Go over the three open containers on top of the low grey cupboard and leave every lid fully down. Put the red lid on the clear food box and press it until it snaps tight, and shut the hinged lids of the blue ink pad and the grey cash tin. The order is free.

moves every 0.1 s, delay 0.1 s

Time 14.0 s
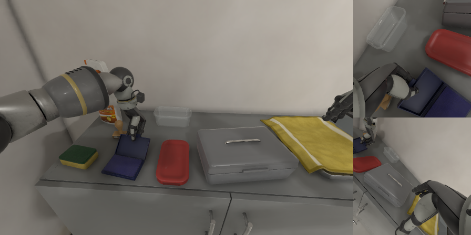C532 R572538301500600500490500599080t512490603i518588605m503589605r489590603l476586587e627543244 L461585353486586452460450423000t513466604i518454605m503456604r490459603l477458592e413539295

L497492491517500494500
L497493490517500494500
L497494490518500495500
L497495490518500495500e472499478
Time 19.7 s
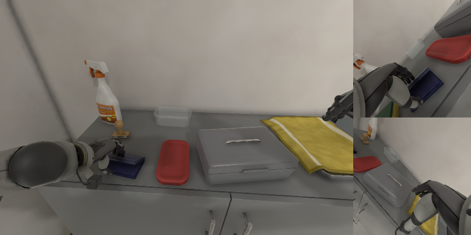C532 R572538301500600500490500599080t512490603i518588605m503589605r489590603l476586587e627543244 L454587326503598520475520405041t513487604i518434606m503434605r489433602l477432592e377548257

L500502494483496503500t500506500i500494500m500494500r500494500l500493500
L501501496483495503500e509495518
L501503497485496503500
L500505497489497503500
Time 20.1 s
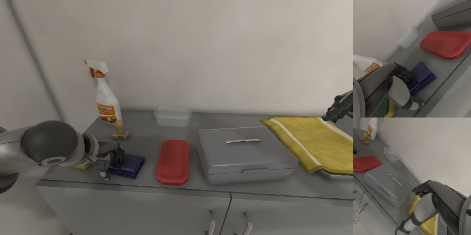C532 R572538301500600500490500599080t512490603i518588605m503589605r489590603l476586587e627543244 L454588323499600495481495402052t512493604i518428606m503428605r489428602l477425592e380546263

L499506497494498502500
L499504498
L500504499499500500500
L500504499
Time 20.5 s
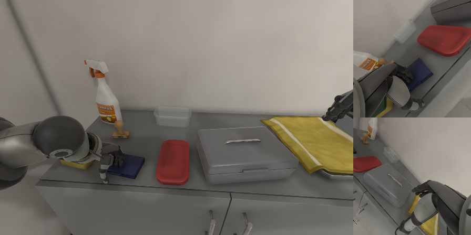C532 R572538301500600500490500599080t512490603i518588605m503589605r489590603l476586587e627543244 L454590321498599489483489402053t512493604i518428606m503428605r489427602l477425592e381547265

L500504499
L500503499
L500504499
hold
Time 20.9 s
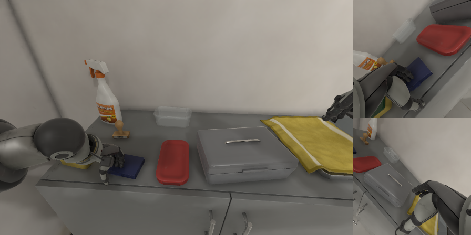C532 R572538301500600500490500599080t512490603i518588605m503589605r489590603l476586587e627544244 L454591321498599490483490402053t512493604i518428605m503428605r489427602l477425592e381547265

L500505499
hold
Lm501500500
hold
L500504499
L500503499t500503501i500496500m500497501r500497500l500497499
L500501499t500504501i500495500m500495501r500496500
L500493500499501500500t500504500i500494500m500494501r500496500l500497499
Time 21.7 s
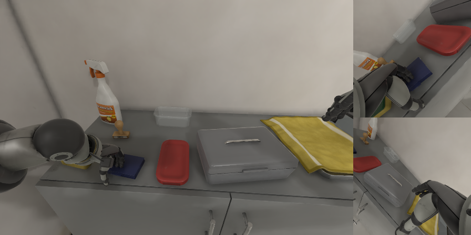C532 R572538301500600500490500599080t512490603i518588605m503589605r489590603l476586587e627544244 L454591321498599490483490402057t512496605i518426605m504427605r489425602l477423591e381547265

L501483501499502500500t500501500r500499500l500499500
L506478503500506500500t500503500i500496500m500495500r500496500l500497499
L513480504501512500500t500507500i500495500m500495499r500493500l500495498
L519487507501518500500t500508500i500494500m500494499r500492500l500494497
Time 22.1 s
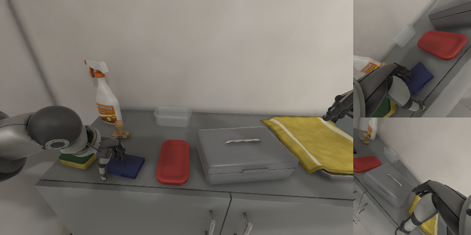C532 R572538301500600500490500599080t512490603i518588605m503589605r489590603l476586587e627543244 L457583322497600491473490404068t512500605i518420605m504420606r489420602l477420590e382545267

L523494509501523500500
L526497510502525500500
L526498510503526500500e513500516
L526498510502526499500e514500516
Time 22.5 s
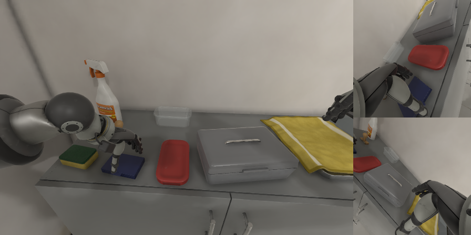C532 R572538301500600500490500599080t512490603i518588605m503589605r489590603l476586587e627543244 L467581326494600495441492420078t512506605i518415605m504416605r489415602l477418589e387546273

L526499510502526499500e515502517
L526499510502526499500e517503517
L526499510502526499500e519503518
L526498509502526498500
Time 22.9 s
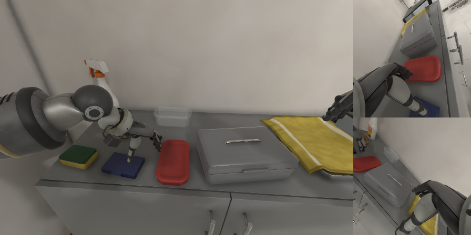C532 R572538301500600500490500599080t512490603i518588605m503589605r489590603l476586587e627543244 L479580331495600499415495448078t512506605i518415605m504416605r489415602l477418589e394547281

L526499509502526498500
L526499510501526498500
L526499510501526499500
L523499509502524499500
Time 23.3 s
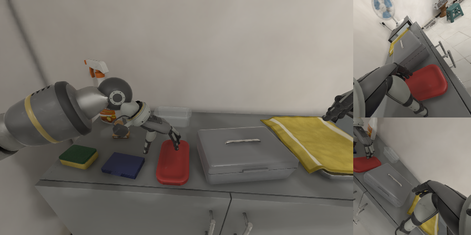C532 R572538301500600500490500599080t512490603i518588605m503589605r489590603l476586587e627543244 L490580335498600503401498484078t512506605i518415605m504416605r489415602l477418589e405549289

L519499508502520498500
L513500505501513499500
L507500502500507500500
L502500501
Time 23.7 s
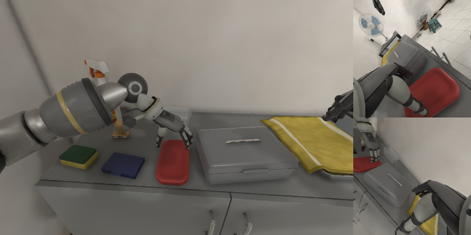C532 R572538301500600500490500599080t512490603i518588605m503589605r489590603l476586587e627543244 L496579338500600504400500505078t512506605i518415605m504416605r489415602l477417589e412550294

hold
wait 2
L500500500t500502499i500498499m500499500
Lt500509497i500490496m500494498r500497499l499498499
Lt500518492i500484492m500486494r500489496l499493496
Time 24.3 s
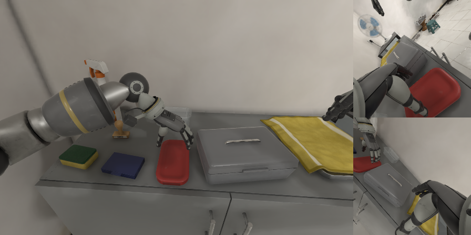C532 R572538301500600500490500599080t512490603i518588605m503589605r489590603l476586587e627543244 L496579338500600504400500505079t512506604i518415605m504415605r489415602l477417588e413550294

Lt499521488i500479487m500478489r500482491l498485490
Lt499517487i500486490m500483490r500480489l498483487
Lt500509492i500489492m500488493l498485487
Lt501504495i500495496m500494495r500490493
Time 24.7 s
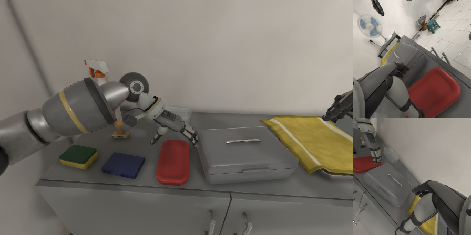C532 R572538301500600500490500599080t512490603i518588605m503589605r489590603l476586587e627543244 L496579338500600504400500505081t512529592i518394593m504394595r489396593l475402578e413550294

Lm500496497l500496495
Lt501500500i500502502m500501501r500501501l501500500
L500502500t500497503i500506504m500505504r500505504l501503503
L500506500t500496504i500506504
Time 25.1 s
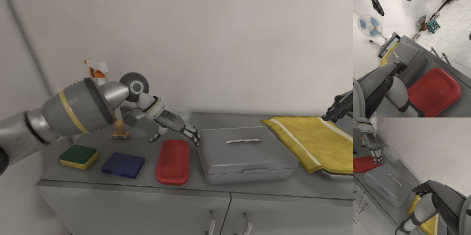C532 R572538301500600500490500599080t512490603i518588605m503589605r489590603l476586587e627543244 L496579338500600504400500505081t513530590i518391591m503391592r489391589l475398574e413550294

L500514500501500500500t500496504i500505504m500505504r500505504
L500522500t500497503e497508497
L500525500501500499500t500498502e497509496
L500523500t500498501
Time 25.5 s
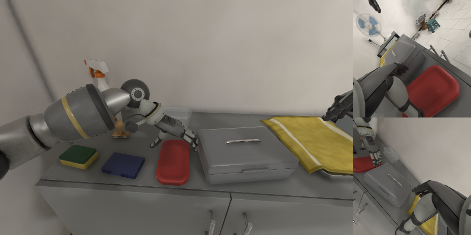C532 R572538301500600500490500599080t512490603i518588605m503589605r489590603l476586587e627543244 L496586338500600505400500505081t513526594i518397596m504396597r489397594l476401576e412553293

L500519500i500503501m500502500
L500517500i500501500m500501500
L500512500
L500507500i500498499m500499500
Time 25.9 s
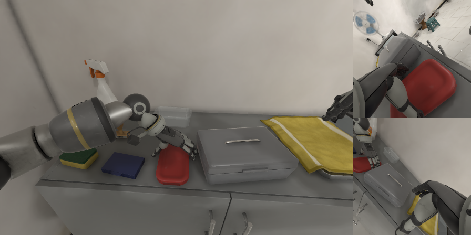C532 R572538301500600500490500599080t512490603i518588605m503589605r489590603l476586587e627543244 L496594338501600506400500505081t513524595i518399597m504398597r489397594l476401576e412557292

hold
L501501500
Li500501500m500501500r500501501
Lt500496503i500504503m500504503r500504503l501503503
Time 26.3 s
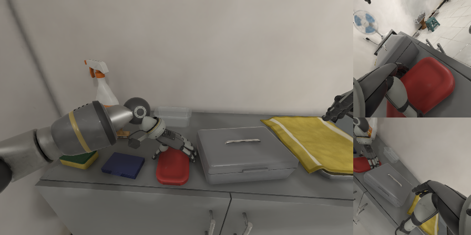C532 R572538301500600500490500599080t512490603i518588605m503589605r489590603l476586587e627543244 L496596338501600506400500505081t513524595i518398596m504397597r489397594l476401576e412557292

Lt500493504i500507505m500507505r500508505l501506505
Lt500490506i500510506m500510506r500510506l500509507
Lt500491505i500511506m500511505r500511505l500509507
Li500507504m500512504r500511503l500509506
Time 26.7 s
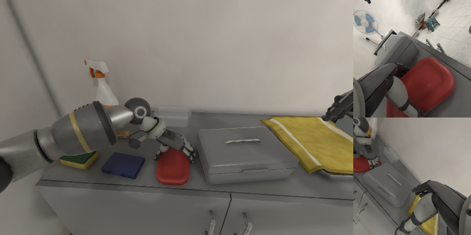C532 R572538301500600500490500599080t512490603i518588605m503589605r489590603l476586587e627543244 L496596338501600506400500505081t512518599i518405601m504405602r489406600l476408582e412557292

Lt500503498i500501500m500499500r501500500l500504503
Lt500498500i500503500m500498499r500497499
Lt499492502i500504501r500499500
Lt499490503i500503501m500501500
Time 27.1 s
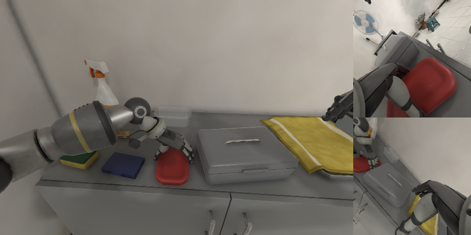C532 R572538301500600500490500599080t512490603i518588605m503589605r489590603l476586587e627543244 L496596338501600506400500505081t513519599i518407602m503407603r490407601l476413586e412557292

Li500504502m500503501r500501500
Li500507503m500504501l500501501
L500500500i500508503
hold
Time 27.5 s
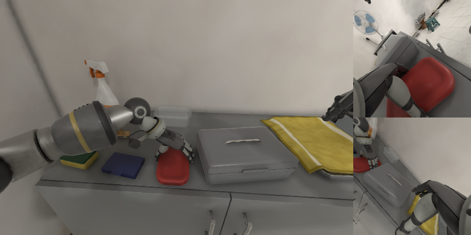C532 R572538301500600500490500599080t512490603i518588605m503589605r489590603l476586587e627543244 L496596338501600506400500505081t513514601i518406601m503407603r489407600l477415587e412557292

L500499500t499496501
L500498500
L500492501500498500500
L500484504500496500500
L500476509500491500500
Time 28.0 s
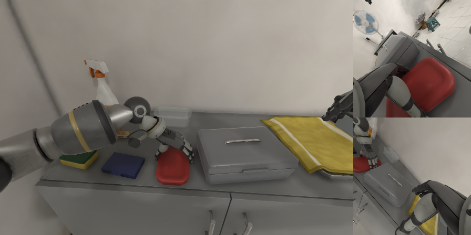C532 R572538301500600500490500599080t512490603i518588605m503589605r489590603l476586587e627543244 L496593338501600506400500504081t513514601i518406602m503408604r489407600l477415587e412556292

L500471515499484500500
L500467521499479500500e501479506
L500466524499475500500e503477506
L500469526499474500500e506479506
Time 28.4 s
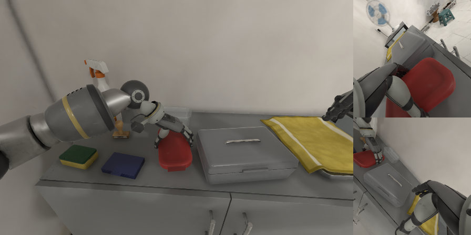C532 R572538301500600500490500599080t512490603i518588605m503589605r489590603l476586587e627543244 L496580346499600504402500479081t513514601i518406602m503408604r489407600l477415587e413548294

L500474528500474500500e509482507
L499483533500474500500e512486508
L500491538499474499500e517490509
L500496541499473499500e521492509
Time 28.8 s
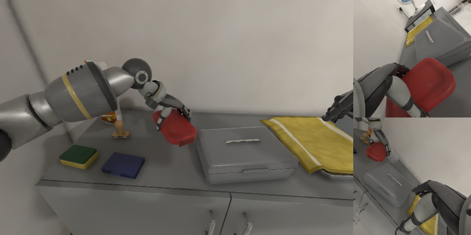C532 R572538301500600500490500599080t512490603i518588605m503589605r489590603l476586587e627543244 L495571359498600503418500443081t513514601i518406602m503408604r489407600l477415587e418541298

L500499541500473499500e524493509
L499501542500474499500e527493509
L499502542500474499500
L499506541500474500500t498497501i500506502r501502501
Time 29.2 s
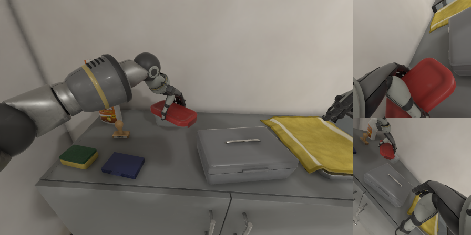C532 R572538301500600500490500599080t512490603i518588605m503589605r489590603l476586587e627543244 L495571377499600500446500416081t513514601i518406602m503408604r489407600l477415587e430539302

L500509540500474500500
L500510536500476500500
L500510530501480500500
L500508520501487500500t500496501i499505502r500503501
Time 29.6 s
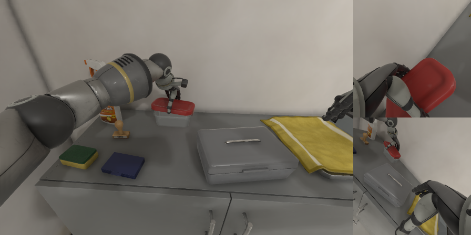C532 R572538301500600500490500599080t512490603i518588605m503589605r489590603l476586587e627543244 L494574392500600499480499402081t512515601i518407602m503408604r490408601l477415587e448537305

L500505511501493500500
hold
hold
L500500500500500500500
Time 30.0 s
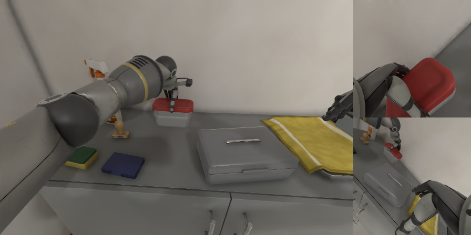C532 R572538301500600500490500599080t512490603i518588605m503589605r489590603l476586587e627543244 L494576397500600500490500401081t513515601i517406602m503408604r490408601l477415587e453537305

hold
hold
L500501499501500500500
L500501499503500500500
L499503498506500499500
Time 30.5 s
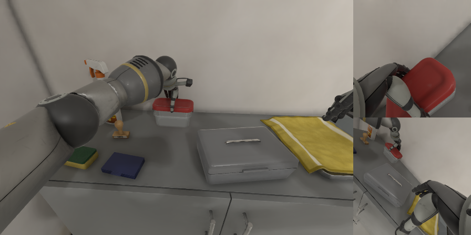C532 R572538301500600500490500599080t512490603i518588605m503589605r489590603l476586587e627543244 L494576397500600501490501401081t513515601i517406602m503408604r490408601l477415587e451538305

L498504496508501498500
L498505495509501498500
L499504496509500498500e477505498
L500506497506500498500e485504498
